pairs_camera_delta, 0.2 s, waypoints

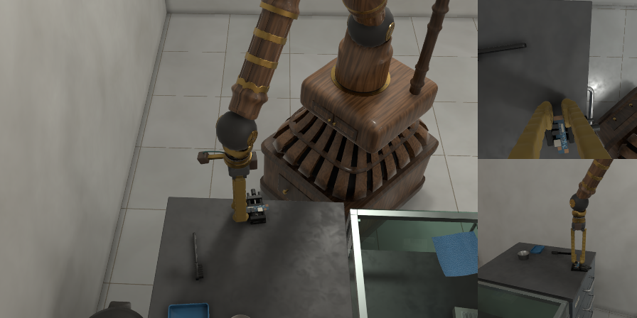R 2 138 1501, 2 64 77, -11 -76 64, 17. Camera 1281, -2 -64 -77

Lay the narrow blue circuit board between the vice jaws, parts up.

position x=+1 y=+4 z=+6 rotation rx=+0.0 ry=+0.1 rz=+0.1 grip=-5
